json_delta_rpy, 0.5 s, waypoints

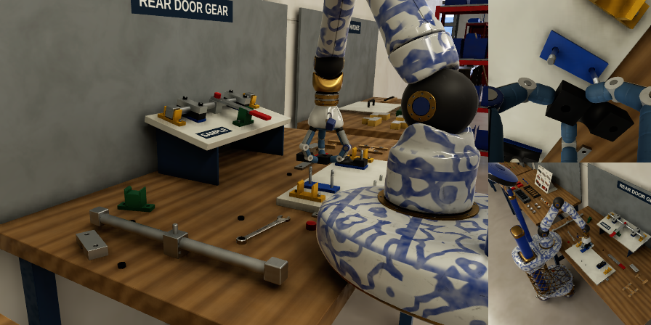R 353 -278 87, 0 -1 -100, 100 -2 0, 37, tips 0 -25 132, 24 13 133, -24 13 133. Base. Camera -27 742 376, 50 -82 -26, -85 -52 0

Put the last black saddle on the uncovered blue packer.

{"arm": {"position": {"x": -32.2, "y": 26.0, "z": -7.1}, "rotation": {"roll": 0.1, "pitch": -0.9, "yaw": 0.8}, "grip": 0.15, "thumb": {"thumb_x": 0.0, "thumb_y": 1.3, "thumb_z": -1.0}, "index": {"index_x": -13.0, "index_y": -1.3, "index_z": -6.0}, "middle": {"middle_x": 14.0, "middle_y": -2.1, "middle_z": -6.1}}, "base": {"forward": -0.1, "left": -0.1, "turn_left": 0.0}}
